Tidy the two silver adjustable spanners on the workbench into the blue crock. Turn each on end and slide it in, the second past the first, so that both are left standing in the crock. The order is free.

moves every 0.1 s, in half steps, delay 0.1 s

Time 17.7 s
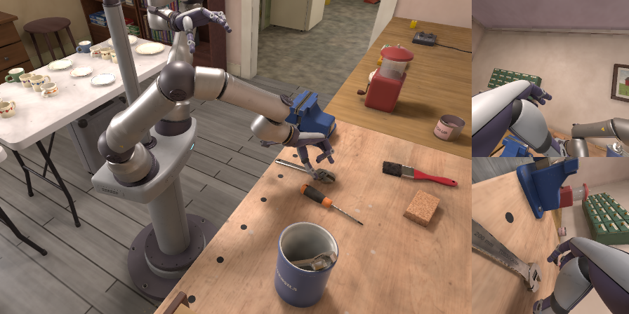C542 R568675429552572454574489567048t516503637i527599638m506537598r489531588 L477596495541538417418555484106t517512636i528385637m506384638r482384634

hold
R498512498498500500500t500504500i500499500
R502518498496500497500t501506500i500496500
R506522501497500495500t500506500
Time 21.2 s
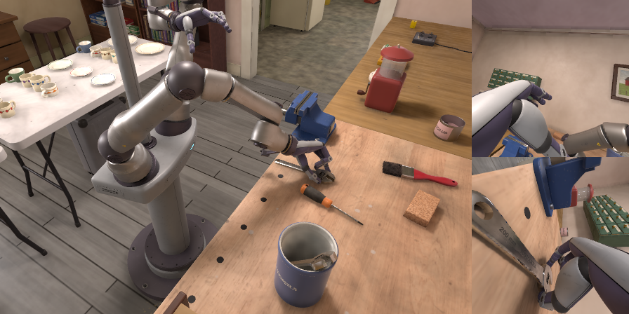C542 R569684429554569452573489567022t515519636i525581638m506534592r489529582 L477596495541538417418555484106t517512636i528385637m505384638r482384634

Rm500498495r500499495
Rm500498495r500499495
Rm500499495r500499495
Rm500499495r500499495
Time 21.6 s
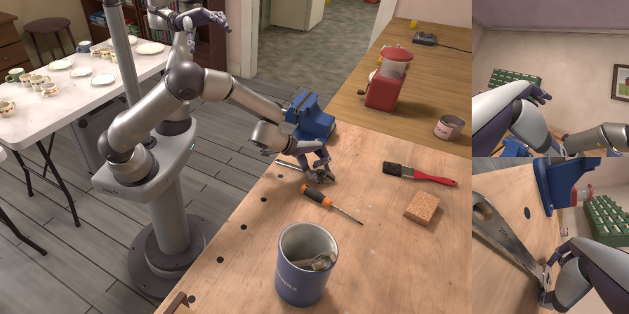C542 R569684429554569452573489567021t515518636i525581638m506532587r489528576 L477596495541538417418555484106t517512636i528385637m506384638r482384634

Rm500499495r500500495
hold
Rm500500496r500500497
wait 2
R498486500498500498500t503517498i499484497m500501498
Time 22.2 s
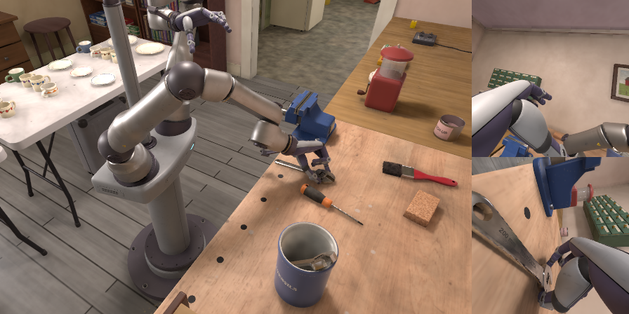C542 R569684429554569452573489567021t515518636i525581638m506531580r489527570 L477596495541538417418555484106t517512636i528385637m506384638r482384634

R496472499
R494454501497498495500
R489438504497500491500
R479422504502502490500
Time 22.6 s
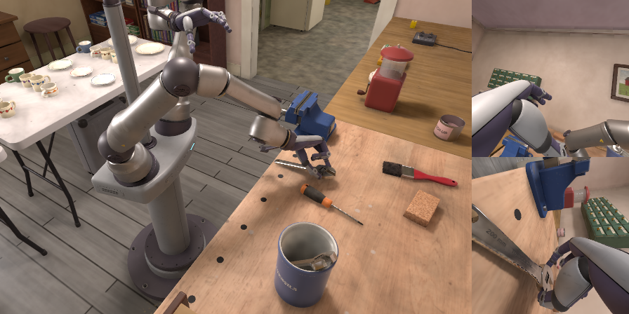C542 R567674429557566451573487567021t515519637i525581638m506532578r489527570 L477596495541538417418555484106t517512636i528385637m505384638r482384634

R473412505506504491500
R467404502508508489500
R466404498512512488500
R466404486517514487500
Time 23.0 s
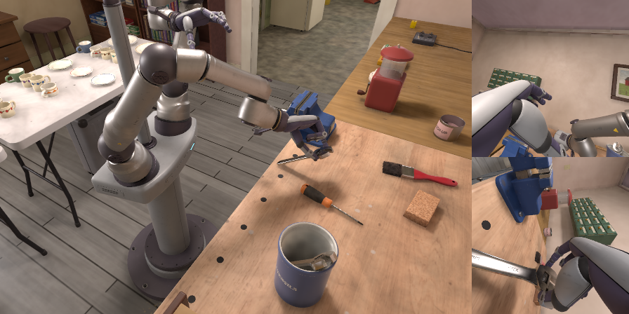C542 R560651429560564452575475561021t515519637i525581638m506532578r489527570 L477596495541538417418555484106t517512636i528385637m505384638r482384634

R469406478517516487500
R472408465515516486500
R476414453513516486500
R476422439510516488500t501516497i499483496
